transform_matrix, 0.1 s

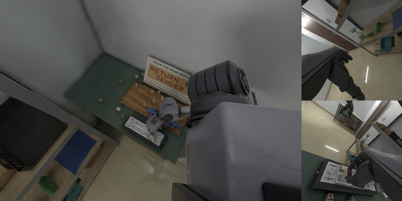R 166 -237 898, 2 3 -100, 65 76 4, 5, tips 14 32 124, 22 60 126, 5 45 63, -12 43 56, -28 40 51. L 276 282 932, -1 34 -94, -92 -37 -13, 96, tips 15 12 123, 26 -105 124, 5 -106 125, -16 -106 122, -40 -102 103. Base. Head -83 66. Camera 167 -59 1751, 5 -40 -91, -99 -12 0
right matrix: -0.756 0.654 0.022 0.166 0.655 0.755 0.035 -0.237 0.006 0.041 -0.999 0.898; gripper: 0.005; thumb: 0.014 0.032 0.124; index: 0.022 0.060 0.126; middle: 0.005 0.045 0.063; ring: -0.012 0.043 0.056; little: -0.028 0.040 0.051
left matrix: 0.389 -0.921 -0.008 0.276 -0.865 -0.368 0.340 0.282 -0.316 -0.125 -0.940 0.932; gripper: 0.096; thumb: 0.015 0.012 0.123; index: 0.026 -0.105 0.124; middle: 0.005 -0.106 0.125; ring: -0.016 -0.106 0.122; little: -0.040 -0.102 0.103
base: 0.000 0.000 0.000
head: -1.452 1.151

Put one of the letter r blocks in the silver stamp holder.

right matrix: -0.761 0.649 0.020 0.166 0.649 0.760 0.041 -0.235 0.011 0.045 -0.999 0.891; gripper: 0.000; thumb: 0.019 0.047 0.119; index: 0.021 0.045 0.120; little: -0.027 0.039 0.051
left matrix: 0.389 -0.921 -0.008 0.276 -0.866 -0.368 0.338 0.281 -0.315 -0.125 -0.941 0.932
